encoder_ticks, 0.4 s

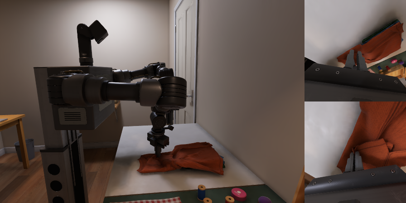R joints 89 8 -111 113 -59 -10 -38, 398 -15 30, -2 20 -98, 76 -64 -15, 3. L joints 102 27 -101 116 -66 5 51, 471 107 162, 3 -25 -97, 77 -61 18, 11. Torso joints 722. Base. Camera 403 -848 468, -3 98 -18, 100 3 -2
3063,2144,782,3334,1380,1929,1617,3,3203,2356,904,3370,1292,2109,2629,11,722,0,0,2048

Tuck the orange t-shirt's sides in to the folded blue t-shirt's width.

3060,2144,781,3338,1380,1924,1619,14,3203,2356,904,3370,1292,2109,2629,11,722,0,0,2048
